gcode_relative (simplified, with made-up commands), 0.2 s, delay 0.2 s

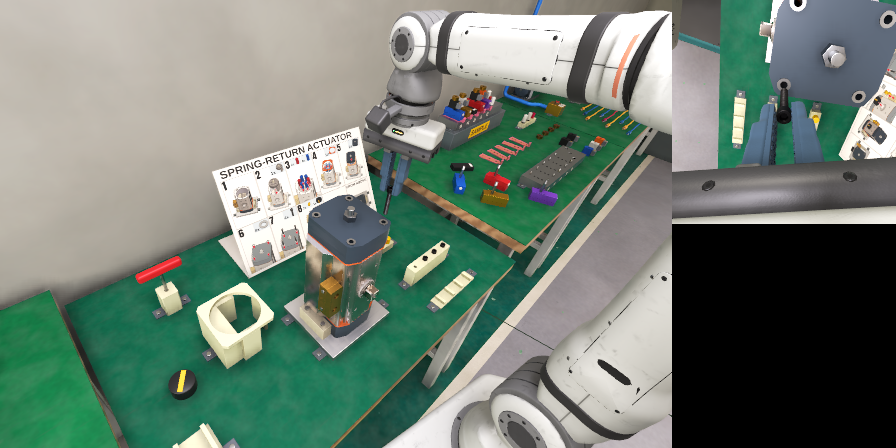R 423 11 1110, 0 0 -100, 91 42 0, 12. Base. Camera 59 390 1451, 61 -46 -65, -54 -84 8

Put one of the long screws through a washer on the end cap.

G91 G1 X0.0 Y0.0 Z-7.2 A0.0 B0.0 C0.0 S7.8
